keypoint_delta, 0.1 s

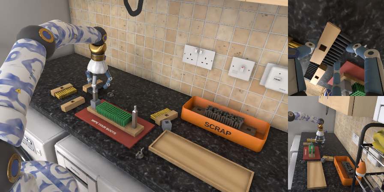R -195 482 865, -7 100 7, 80 10 -59, 64, tips 0 -54 146, 29 19 145, -26 18 145. Base. Camera 526, 3 51 86, 100 -6 0

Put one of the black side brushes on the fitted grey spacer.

R501461493512503490489499509t500513499i497492498m504489497 B500500500
